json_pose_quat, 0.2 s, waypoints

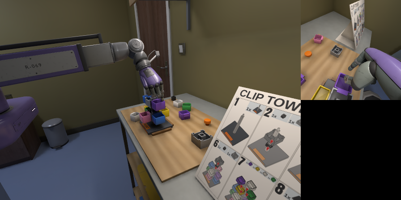R 671 -85 187, 25 12 -96, -4 -99 -14, 2, tips 15 32 122, 16 63 122, 7 35 79, -8 29 72, -17 31 63. Base. Camera 423 -634 395, 32 88 -34, 92 -37 -10
{"arm": {"position": [0.671, -0.085, 0.187], "rotation": [0.065, -0.990, 0.028, -0.125], "gripper": 0.002, "thumb": [0.015, 0.032, 0.122], "index": [0.016, 0.063, 0.122], "middle": [0.007, 0.035, 0.079], "ring": [-0.008, 0.029, 0.072], "little": [-0.017, 0.031, 0.063]}, "base": [0.000, 0.000, 0.000]}

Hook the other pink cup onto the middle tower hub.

{"arm": {"position": [0.698, -0.110, 0.190], "rotation": [0.059, -0.995, 0.004, -0.084], "gripper": 0.006, "thumb": [0.015, 0.029, 0.122], "index": [0.016, 0.066, 0.123], "middle": [0.007, 0.036, 0.085], "ring": [-0.008, 0.030, 0.075], "little": [-0.018, 0.032, 0.069]}}
